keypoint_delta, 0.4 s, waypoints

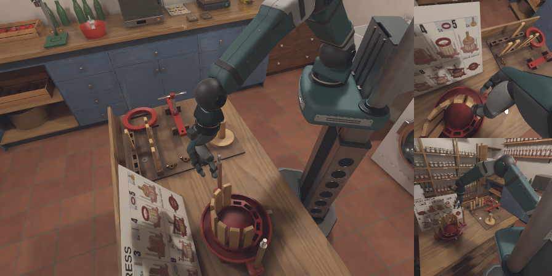R -23 544 390, 32 80 -51, -64 58 50, 22, tips 15 21 124, 15 73 126, 7 44 74. Base. Camera 774, -3 71 70, 100 5 0

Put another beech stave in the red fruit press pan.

R406506610505530549475516528t500500500i500500500m500500500 B500500500
